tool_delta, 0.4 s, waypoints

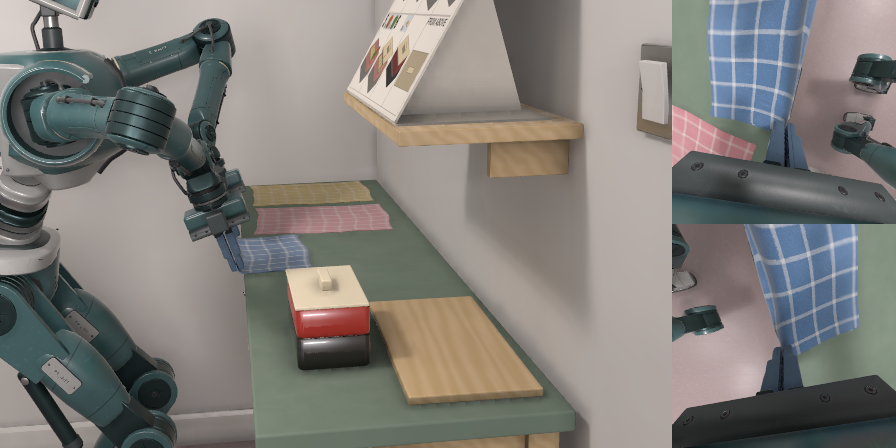R -196 461 1559, 30 95 9, 94 -31 11, 2. L -227 458 1781, 30 95 -4, -95 30 -11, 2. Base. Camera 1281, -1 24 97, 100 2 0

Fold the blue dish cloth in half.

R500500500500500500545 L500501500501500500544
